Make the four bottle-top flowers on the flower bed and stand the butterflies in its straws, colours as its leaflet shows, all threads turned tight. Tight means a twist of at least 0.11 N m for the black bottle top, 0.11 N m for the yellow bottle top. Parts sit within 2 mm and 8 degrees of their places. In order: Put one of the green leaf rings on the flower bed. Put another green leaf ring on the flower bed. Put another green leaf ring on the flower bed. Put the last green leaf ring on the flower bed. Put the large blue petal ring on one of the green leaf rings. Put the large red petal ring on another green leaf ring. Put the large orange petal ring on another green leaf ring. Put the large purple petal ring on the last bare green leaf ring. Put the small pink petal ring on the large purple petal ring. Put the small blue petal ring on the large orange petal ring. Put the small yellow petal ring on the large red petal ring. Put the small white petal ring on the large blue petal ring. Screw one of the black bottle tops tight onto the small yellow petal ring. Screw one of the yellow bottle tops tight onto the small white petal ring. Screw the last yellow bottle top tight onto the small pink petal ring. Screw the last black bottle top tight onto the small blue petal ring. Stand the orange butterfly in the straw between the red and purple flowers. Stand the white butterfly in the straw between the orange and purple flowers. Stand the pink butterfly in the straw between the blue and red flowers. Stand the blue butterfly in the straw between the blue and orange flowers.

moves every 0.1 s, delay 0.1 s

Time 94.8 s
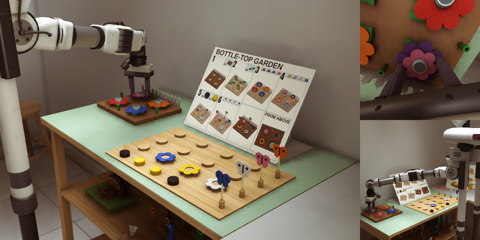C522 R461643675500600500405500533055e456567587

R500500500500500500510
R500500500500500500507
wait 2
R500497500
R500491500
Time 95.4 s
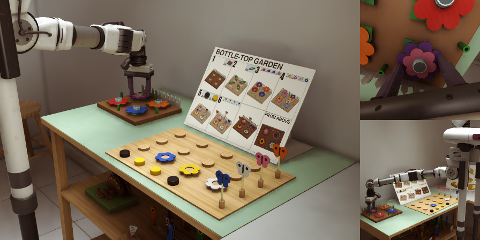C522 R461643675500600500405500533062e456567587

R502485494
R504481484
R508485471
R511493456e539504457
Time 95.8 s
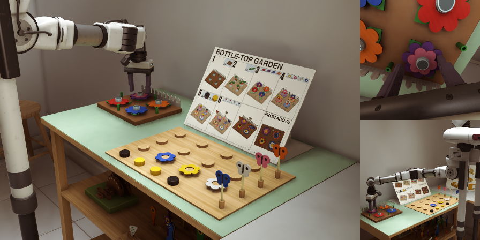C522 R462637672500600500405500533062e462564583

R513499445499500501503
R514501439
R515501437499499500500
R515501437
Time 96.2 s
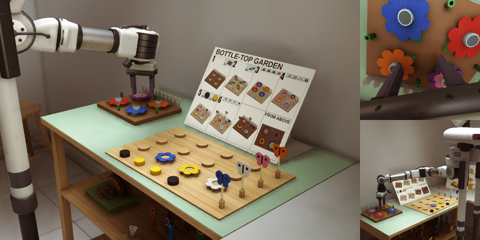C522 R468635650500600500405500533065e479566561

R515500437
R515500436
R515500437
R515500437499499501500e506502438
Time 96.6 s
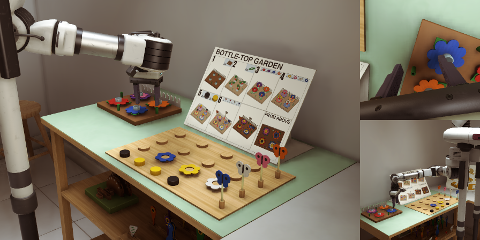C522 R474634623501600501405500532065e488566534

R515500437
R515501437
R516500437
R515500436
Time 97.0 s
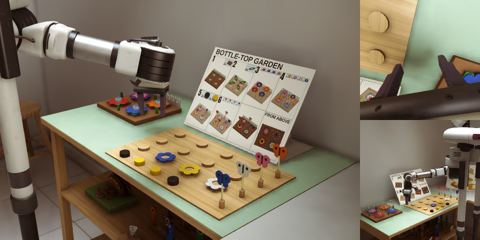C522 R480634596500600501405500531065e490566506

R515500437
R515500437e478493440
R515499438499499501500e474493443
R514500439
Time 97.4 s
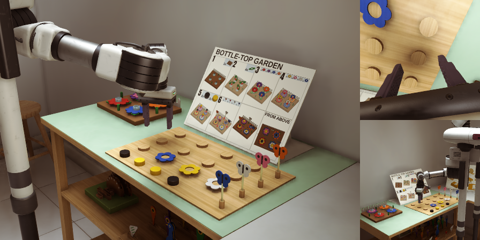C522 R487634569500600501405500531065e482563479

R513504446
R510510458499500500500
R506515473
R503516487
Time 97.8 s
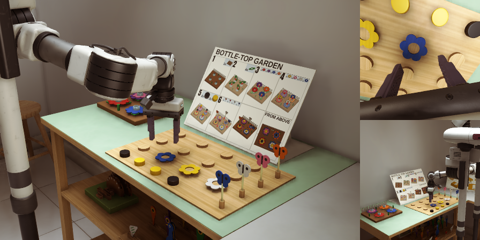C522 R492636547500600501405499530065e471560460

R501512496
hold
R500501501
hold
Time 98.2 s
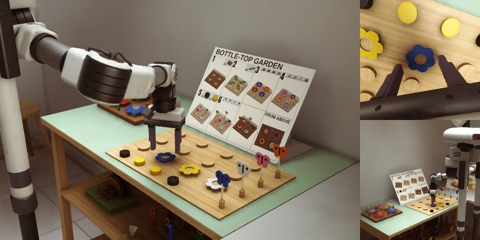C522 R493640543500600500405500530065e469561458

hold
hold
R500506500
R500512500
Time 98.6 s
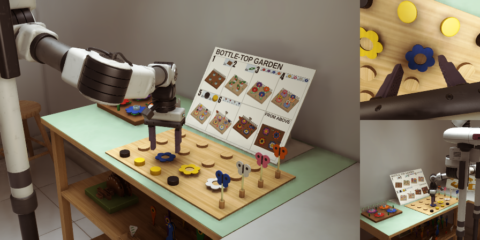C522 R493641543500600500405500530065e469561459

R499514500
R499513499
R500508499
R500503500500500500481
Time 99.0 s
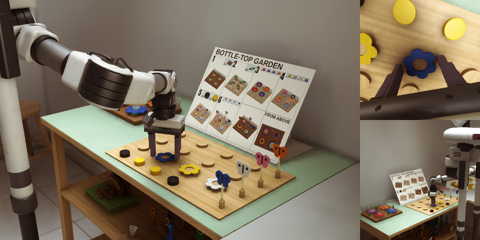C522 R493646543500600500405500530065e469564459

hold
hold
hold
hold
hold
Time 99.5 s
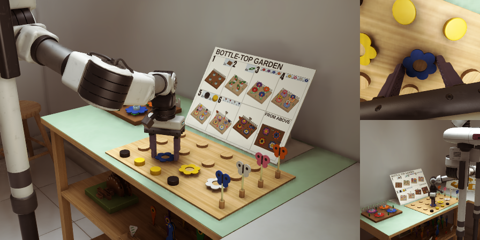C522 R493647543500600500405500530056e469564459

R500499500
R500493500
R500487502e501497501
R499483511e506497506
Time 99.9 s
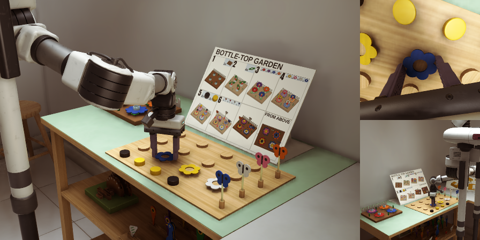C522 R493646543500600500405500530056e469564459

R498482524e514497516
R497486540e523501531
R495492553500501500500
R494496560
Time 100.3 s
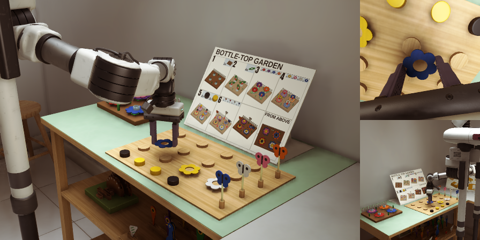C522 R492638553500600500405500530056e475563466

R493496564
R493495564
R493494564501501499500
R493495564
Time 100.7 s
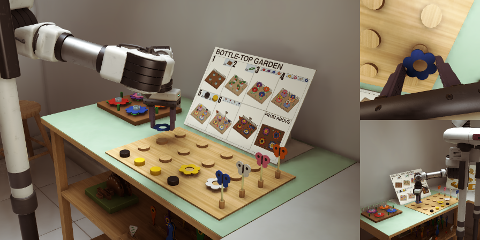C522 R489637580499600499405500531055e486565491

R493495564e508503562
R494495564e503503562
R494495564e498502562
R494494564501501499500
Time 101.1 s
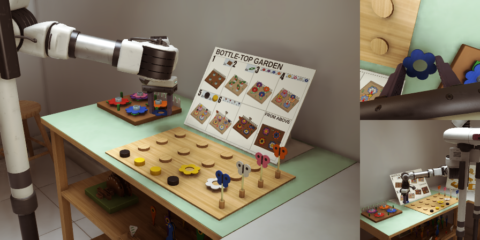C522 R486634608499600499405500532055e490566518

R494494564
R494494563
R494496559
R496502548
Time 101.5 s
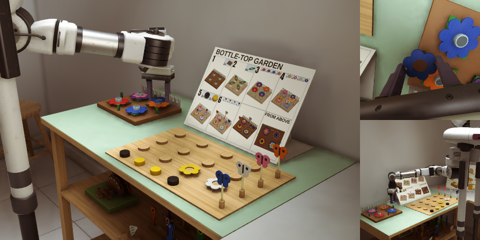C522 R483632635500600499405500533055e486565546

R498510535
R500514520
R501514507
R502509501
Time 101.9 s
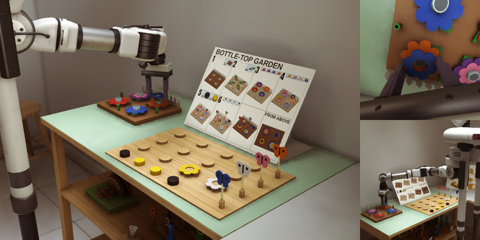C522 R481636651500600499405500533056e478565562

hold
hold
hold
R500501499
R500503499501500500500
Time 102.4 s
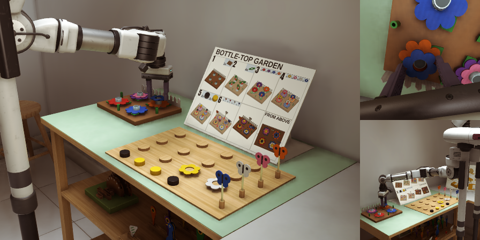C522 R481638651500600500405500533056e478566562

R501504500
R501504500
R500504500
R500504500
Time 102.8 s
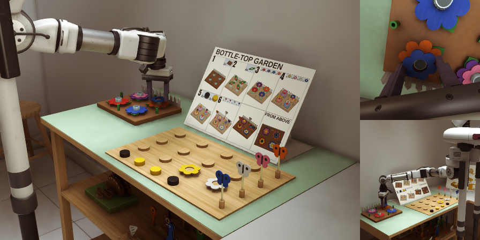C522 R482640651500600500405500533056e478567562

R500504500
R500504500
R500504500
R500504500
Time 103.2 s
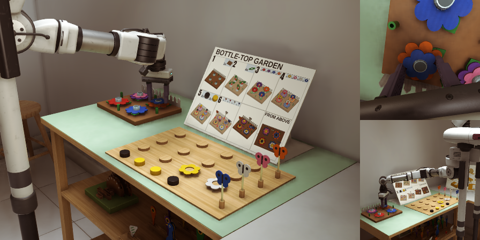C522 R481641651500600500405500533056e477568562

R500504500
hold
hold
R500500500500500500510
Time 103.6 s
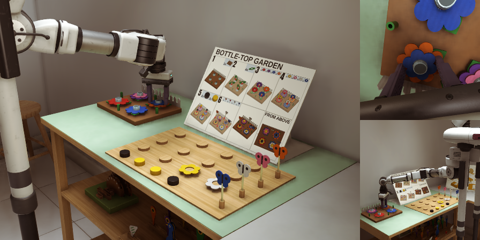C522 R481643651500600500405500533056e477569562

R500500500500500500507
hold
hold
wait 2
R500499500
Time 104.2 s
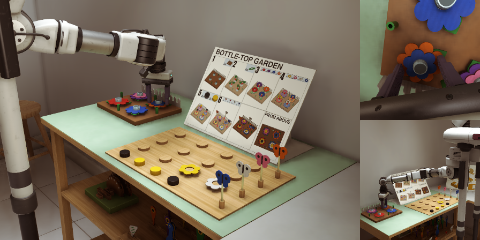C522 R481643651500600500405500533063e477569562

R500493500
R501486498
R503482487
R506483474
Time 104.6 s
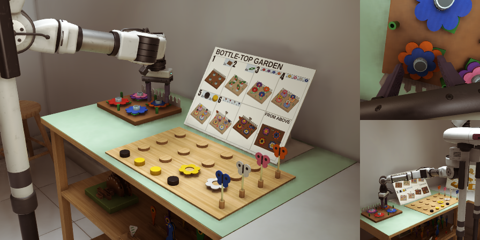C522 R481640651500600500405500533063e478567562

R510490458
R513497445499500501503
R514500437
R515501434e513505435
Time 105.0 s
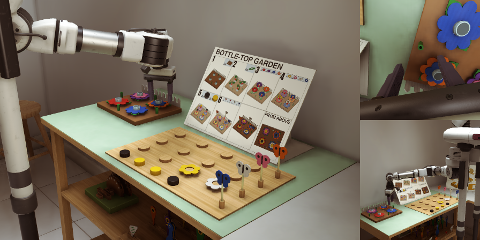C522 R486635634500600501405500533063e486565544

R515500433499499500500
R515500433
R515500433
R515500433
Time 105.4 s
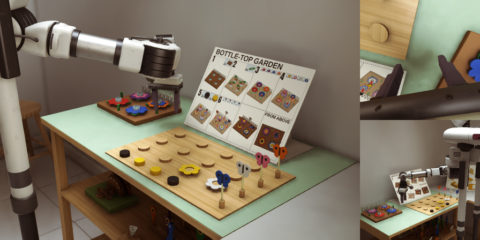C522 R492634606500600501405500532066e490566516

R515501433
R515500433499499501500
R515500433e480496442
R515500434e476496444
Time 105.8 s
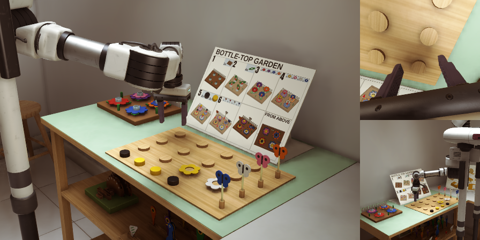C522 R498634577500600501405500531066e486564488

R514500434e473494448
R514499434e471491452
R514499435e469491456
R514500437499499500500e469492462
